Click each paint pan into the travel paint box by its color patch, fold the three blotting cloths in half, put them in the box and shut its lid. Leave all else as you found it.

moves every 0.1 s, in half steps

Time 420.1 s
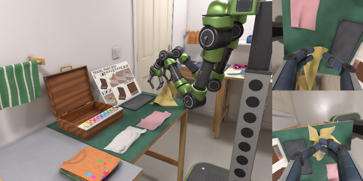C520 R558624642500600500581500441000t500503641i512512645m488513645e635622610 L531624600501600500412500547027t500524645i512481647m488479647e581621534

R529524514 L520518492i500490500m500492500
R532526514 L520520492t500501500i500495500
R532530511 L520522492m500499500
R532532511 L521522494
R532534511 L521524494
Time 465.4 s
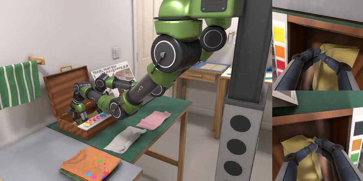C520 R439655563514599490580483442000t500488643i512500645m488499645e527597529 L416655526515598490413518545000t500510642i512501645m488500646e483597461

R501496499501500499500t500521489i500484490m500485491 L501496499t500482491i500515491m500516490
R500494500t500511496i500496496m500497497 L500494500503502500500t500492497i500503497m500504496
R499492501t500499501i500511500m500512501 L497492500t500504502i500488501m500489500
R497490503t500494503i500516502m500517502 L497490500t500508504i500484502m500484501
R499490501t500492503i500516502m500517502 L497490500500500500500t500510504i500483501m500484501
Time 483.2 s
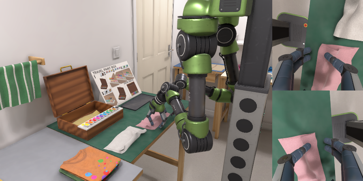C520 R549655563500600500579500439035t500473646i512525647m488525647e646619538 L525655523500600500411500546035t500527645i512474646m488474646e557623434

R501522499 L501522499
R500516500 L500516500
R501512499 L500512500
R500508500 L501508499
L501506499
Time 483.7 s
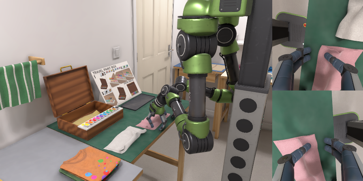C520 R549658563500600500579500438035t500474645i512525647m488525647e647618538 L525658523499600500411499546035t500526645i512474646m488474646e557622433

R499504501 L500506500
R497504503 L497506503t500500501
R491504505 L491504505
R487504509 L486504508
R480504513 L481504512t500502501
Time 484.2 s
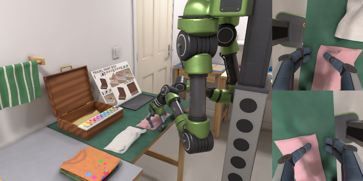C520 R548658563500600500579500438035t500475645i512528647m488526647e645619538 L524658524499600500411499546032t500523645i512474646m488474646e557623434

R475504515t500498501 L477504516t500504501
R475504515t500498501i500496500 L477504516t500506501
R477504513t500497501i500495499 L475504515
R481504512i500494499 L480504511t500507502
R484504509 L484504509t500507502
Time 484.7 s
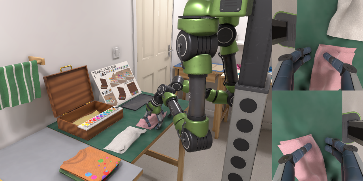C520 R544658566500600500579500438032t500476645i512526646m488526647e640620538 L520658527499600500411499546032t500524645i512474646m488474646e557623438

Rt500494501i500498500 Lt500507502
R493502504i500501500 Lt500508502
Rt500493501
hold
Rm500498500 Lt500508501
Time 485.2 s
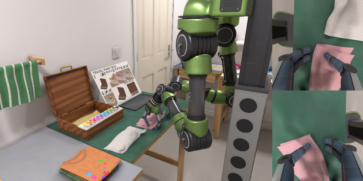C520 R543658567500600500579500438035t500474645i512525646m488526647e639621538 L519658527499600500411499546034t500525645i512474646m488474646e557623438

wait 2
Rt500496501
hold
R500498500t500499500
R501488499499498499500t500507499i500495499m500495499
R500482500t500516495i500489497m500488497 Lt500504502
R494478503t500501500i500499500m500499500
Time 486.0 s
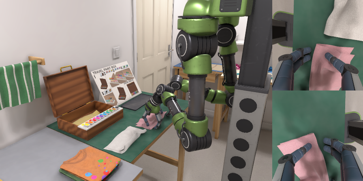C520 R543657567500600500579500439025t500479644i512521645m488520646e639621538 L519658527499600500411499546036t500528645i512474646m488474646e557623438

R488482505t500507498i500494499m500493499
R483488508t500494503i500504502m500504502 Lt500504501
R483498508m500503501
R484508506
R490514504
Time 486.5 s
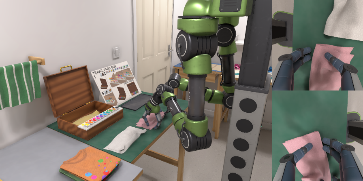C520 R540655568500600500579500439027t500477645i512522646m488521646e635622538 L519658527499600500411499546036t500527646i512474646m488474646e557623438

R496516501 Lt500504501
R499516501
R500512500 Lt500503501
R500508500
hold
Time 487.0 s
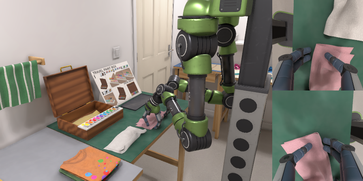C520 R539658568500600500579500439028t500477646i512522646m488522647e635622538 L519658527499600500411499546036t500527646i512474646m488474646e557623438

hold
hold
R500504500 Lt500503500
hold
R501506499
hold
Rt500499500 Lt500502501
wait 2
Rt500504500i500495500m500495500 Lt500496500i500505500m500504500
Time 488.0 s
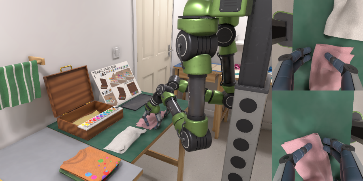C520 R539658568500600500579500439028t500477645i512522646m488522647e635622538 L519658527499600500411499546036t500527645i512474646m488474646e557623438

hold
Ri500495500 Lt500495500m500504500
Rt500504500i500495500m500495500 Lt500495500i500505500m500504500
Rt500499500i500495500m500495500 Lt500501500i500505500m500504500
Rt500499500i500495500m500495500 L503504497t500501500i500505500m500504500
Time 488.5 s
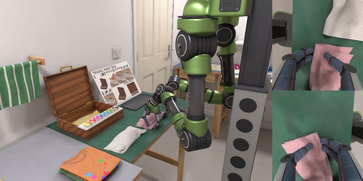C520 R539658569500600500579500439020t500479645i512514647m488517647e635622538 L518658528499600501411499546027t500525645i512482647m488480646e557623439

Ri500495500m500494500 Li500505500m500504500
Ri500495500m500494499 Li500505500m500504500
Ri500495500m500493499 Li500505500m500504500
R500506500i500495500m500493499 Li500505500m500504500
Ri500494499m500494499 L501506499i500505500m500505500
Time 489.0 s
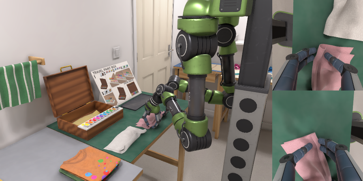C520 R540658568500600500579500439015t500478645i512509647m488511647e635622538 L519658527499600500411499546023t500526645i512489647m488485647e557623439

Ri500494499m500494499 Li500505500m500505500
Ri500493499m500494499 Li500505500m500505500
L500504497i500505500m500506500
Rt500499500i500493499m500494500 Li500505500m500506499
Rm500494500 L499506499i500505500m500507499
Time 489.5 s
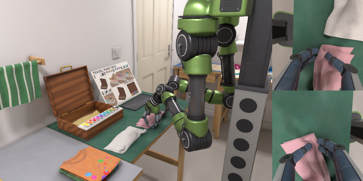C520 R540658568500600500579500439013t500477645i512506648m488507647e635622538 L519658527499600501411499547018t500527646i512496647m488490647e557623438

R499504501m500494499 Li500505500m500507499
Rt500505499i500494497m500495497 Lm500506500
Rt500516494i500487493m500486493 Lm500507499
R499506501t500526489i500481489m500480489 Lm500507499
Rt500526487i500480488m500480488 Lt500495499i500504498m500506497
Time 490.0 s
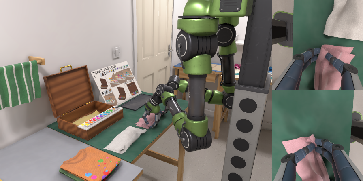C520 R540658568500600500579500439000t500486642i512501646m488498644e635622538 L519658527499600501412499547013t500527646i512500647m488494648e557623439

Rt500521490i500479488m500483490 L499504499499500499500t500483495i500512494m500514493
Lt500473489i500519488m500520488
L501504499t500473488i500519488m500519489
L500504500
hold
L500504500m500515492
hold
R500506500 L500504500
hold
L500506500
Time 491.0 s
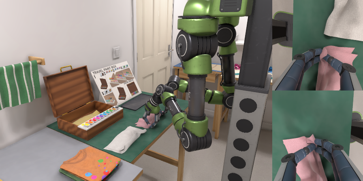C520 R540658568500600500579500439000t500486642i512500645m488498644e635622538 L519658527500600500412500547000t500519643i512503645m488503643e557623439

hold
hold
L499504499
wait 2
R500492500 L499490501
R500478500 L497476500
R497462500 L496460501
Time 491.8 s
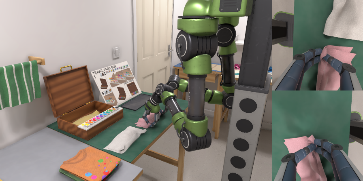C520 R540657568500600500579500439000t500487642i512499645m488498644e635622538 L519657527500600500412500547000t500519643i512503645m488503643e557624439

R494450500 L493450501
R492442500 L489442502
R489438500 L484438504
R484434501 L477434505
R479432503 L471432507
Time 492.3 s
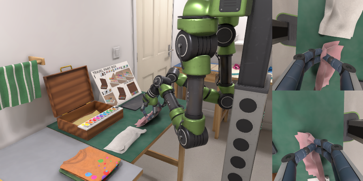C520 R537644569500600500579500439000t500487642i512498645m488498644e629623540 L515644528500600500412500547000t500519643i512503645m488503643e555624445

R474432505 L466430510
R469430507 L461430511
R463432507 L457430513
R457432510 L453432514
R453434511 L448436515
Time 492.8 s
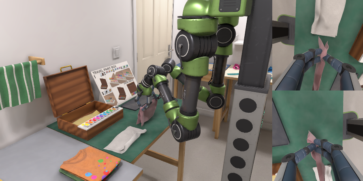C520 R530630570500600500579500439000t500487642i512498645m488498644e614624543 L507630531500600500412500547000t500520643i512503645m488504643e551624457

R450436514 L444438516
R447440514 L443442518
R446444515500502500500 L441444519
R444448516 L440448520
R444452516 L441452519500500500500
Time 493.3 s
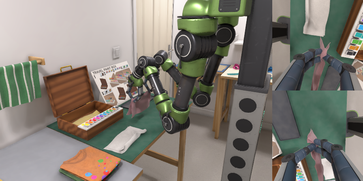C520 R518619574500600500579500439000t500487642i512498645m488498644e595622548 L494619535500600500412500547000t500520643i512503645m488504643e542622471

R446458518 L441458519
R447462516 L444462519
R450466517 L447468516
R454470515 L453470517
R458476514 L456474514
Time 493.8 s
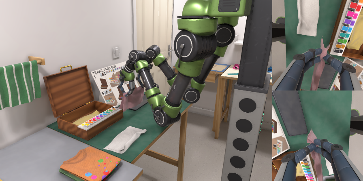C520 R507612578500600499579499439000t500487642i512498645m488498644e581618552 L483612539501600500412501547000t500519643i512503645m488504643e533617480

R464480511501500501500 L463478513
R477486508 L476486509
hold
hold
L501498499
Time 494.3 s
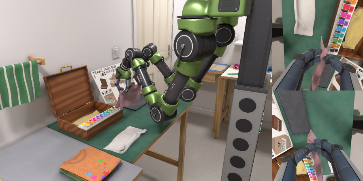C520 R504610579500600500579500439000t500487642i512498645m488498644e576616553 L479610541500600500412501547000t500519643i512503645m488504643e530615484

hold
hold
hold
hold
hold
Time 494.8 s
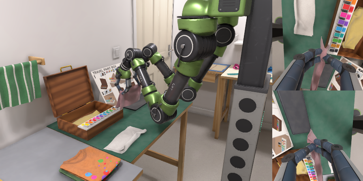C520 R503610579500600500579500439000t500487642i512498645m488498644e576616553 L479610541500600500412500547000t500519643i512503645m488504643e530615484

B500501500
B500508500
B500521500
B500537500
B500549500
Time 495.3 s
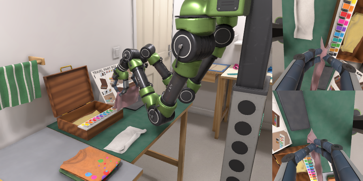C520 R498610571500600499579500438000t500487642i512498645m488498644e571616546 L474610533500600499412500547000t500519643i512503645m488504643e525615477

B500557500
B500560500
B500558500
B500550500
B500539500
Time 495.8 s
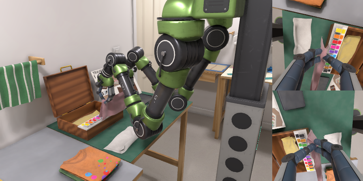C520 R481609545500600500579500439000t500487642i512498645m488498644e555616522 L456610507501600500412500547000t500519643i512503645m488504643e509615453

B500525500
hold
hold
hold
hold
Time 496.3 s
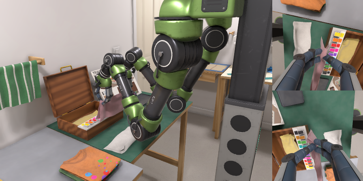C520 R480610543500600500579500438000t500487642i512498645m488498644e552616517 L455610505500600500412500547000t500519643i512503645m488504643e506615448

R497498494
hold
hold
hold
hold
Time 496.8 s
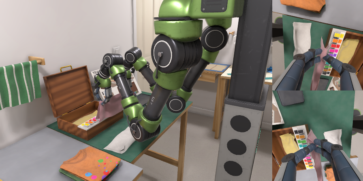C520 R479610542500600500579500439000t500487642i512498645m488498644e552616516 L455610504500600500412500547000t500519643i512503645m488504643e506615447

hold
hold
hold
hold
hold
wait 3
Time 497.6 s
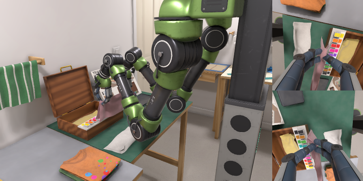C520 R479610543500600500579500438000t500487642i512498645m488497644e552616517 L455610504500600500412500547000t500519643i512503645m488504643e506615447

hold
hold
hold
hold
hold
hold
hold
hold
Rm500484491
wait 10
R500498500 L500498500
R493498504 L493498504501500501500
R483496508500500503500 L483496508
R471494513501500504500 L473494512501500504500
R465492516 L467492514501500504500
R461492520504500504500 L461492517503500506500
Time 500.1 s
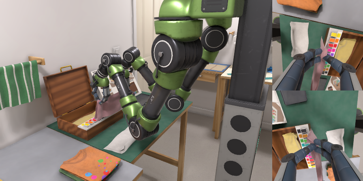C520 R475609545499600500579501439000t500487642i512498645m488497644e549614518 L451609506499600500412499547000t500519643i512503645m488504643e504614449

R458492520504500504500 L458492520504500504500
R455492522504500504500 L454492521504500504500
R451490524503500506500 L451490524504500504500
R448490526504500507500 L448490526504500507500
R444492528504500507500 L444492528504500507500
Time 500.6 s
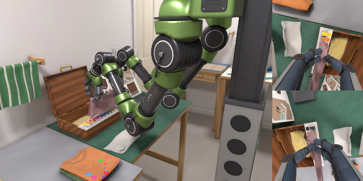C520 R465607550495600503579505439000t500487642i512498645m488497644e543611520 L441608511496600503412495547000t500519643i512503645m488504643e499611452

R442494529504500507500 L442492529504500507500
R441494530504500507500 L441494530504500507500
R439496532504500507500i500481489 L439496532504500507500
R438496533504500507500 L438498533504500507500
R436500534504500507500t500520490 L436500534505500506500
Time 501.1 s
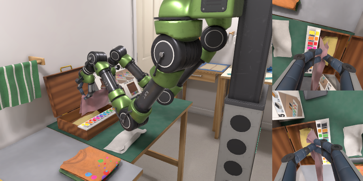C520 R453607556491599505578510439000t500487642i512498645m488497644e537606523 L428607518491600505412490547000t500519643i512503645m488504643e493607456

R436502534504500507500m500484490 L435502536505500506500
R435506536 L435506536505500506500
R436510537503500506500 L436508537504500507500
R438512539503500506500 L439514537504500507500
R442518537505500506500 L442518537
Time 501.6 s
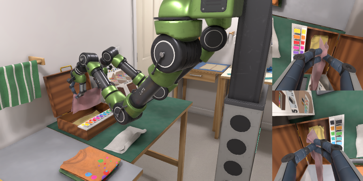C520 R439608564488599507578514439000t500487642i512498645m488497644e530600526 L414609526488599507412486546000t500519643i512503645m488504643e487601460

R446524536505500506500 L445524535504500504500
R449530533 L448528532504500504500
R454536529504500507500 L454534529505500506500
R457538527504500507500 L457540527504500507500
R462542524504500507500 L462542524504500507500
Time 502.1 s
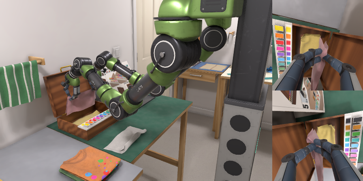C520 R428615571485598510577518439000t500487642i512498645m488497644e526596529 L403615533485598510413482546000t500519643i512503645m488504643e483597462

R465542521503500506500 L464542523504500507500
R468540521 L468540521
R470538520 L470538520
R472536517 L472536517
R477534513 L477534513
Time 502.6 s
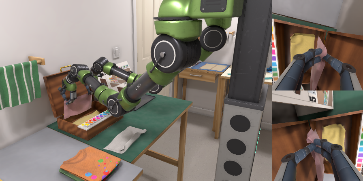C520 R421623576483598511577520440000t500487642i512498645m488497644e524593531 L397623537483598511413479546000t500519643i512503645m488504643e481594464

R483530511 L483532511
R488530508 L488528508
R496528504 L496528504
R503528500 L503528497500500500500
R514526492499500499500 L513528491497500497500
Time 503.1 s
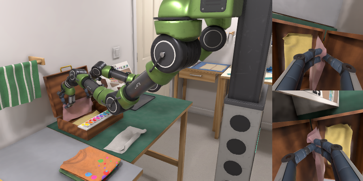C520 R418630578482598511577521440000t500487642i512498645m488497644e522591531 L393630540482598511413479546000t500519643i512503645m488504643e479592465

R526526484497500494500 L523526484496500493500
R533524477493500490500 L535524479493500490500
R541526473491500487500 L542524475493500487500
R542526472491500484500 L545528472492500486500
R545532472491500484500 L545530472491500484500
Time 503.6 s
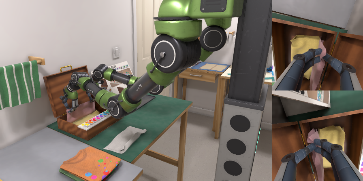C520 R424636574489599507578513439000t500487642i512498645m488497644e525595530 L400636535489599507412487546000t500519643i512503645m488504643e482596462

R545534472489500483500 L545534472489500483500
R545536472488500481500 L545536472488500481500
R542536472488500481500 L541536473488500481500
R539538475489500483500 L539538475489500483500
R536536477489500483500 L536538477488500484500
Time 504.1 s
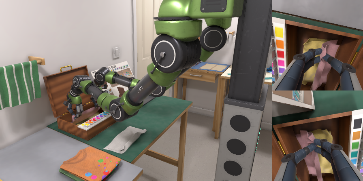C520 R433644568501600499579498438000t500487642i512498645m488497644e528597529 L408644530502600499412502547000t500519643i512503645m488504643e484598461

R533536480489500483500 L535536479489500485500
R529532481489500485500 L529532481489500485500
R525530485489500485500 L523530484491500484500
R519524488492500488500 L519524488492500486500
R516520491495500491500 L513520491
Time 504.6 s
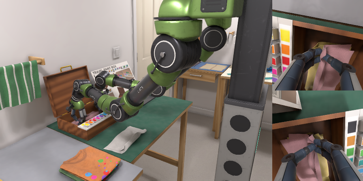C520 R439651564512599492578485439000t500487642i512498645m488497644e527597529 L414651526512599492412515546000t500519643i512503645m488504643e484598461

R512514492 L512514492
R510510493 L509510495499500499500
L507506496
R503502497
hold
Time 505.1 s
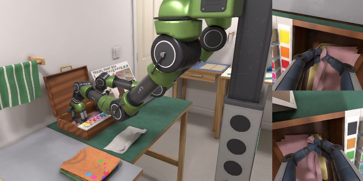C520 R440653563514599490578483439000t500487642i512498645m488497644e528598529 L416653525514598490413517546000t500519643i512503645m488504643e484599461

L501498499
hold
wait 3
R504498499 L503498497
hold
hold
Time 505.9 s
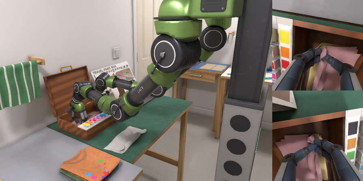C520 R440653563514599490578483439000t500487642i512498645m488497644e528598529 L416653525514598490413517546000t500519643i512503645m488504643e484599460

hold
hold
R500500500m500484491 L501496499
R499502501500500497500t500514494i500490493m500493495 Lt500482493i500509494m500506496
R497502503t500503500i500507499m500509500 L500494500t500492499i500492500m500491502
R496502504t500494503i500519501m500517502 L500492500t500499502i500480502m500480504
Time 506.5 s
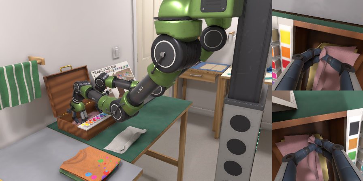C520 R440654564515598490577482439000t500487642i512500645m488499644e527597529 L416653525514598490413517546000t500518643i512501645m488501643e484599460

R494502505t500492504i500520501m500521503 Lt500501502i500479502m500479503
R493502504t500491504i500517502m500518503 L503492500t500504503i500483502m500483502
R491500505t500496501i500508501m500509501 L503492500t500502501i500493500m500493500
R491498505t500499500i500502500m500502500 L503492500m500498500
R494496505 L501490499i500501500m500501500
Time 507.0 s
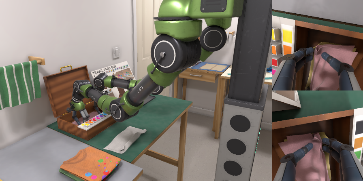C520 R438654565515598490577482439023t500479645i512520646m488520647e525594530 L416652525514598490413517546021t500519646i512481646m488481646e484599461

R497492503i500499500 L503490497
R499482501501498504500 L503484497
R501470499 L504478496
R503456497504500507500 L503466497501500501500
R506446497505500509500 L506456497503500503500
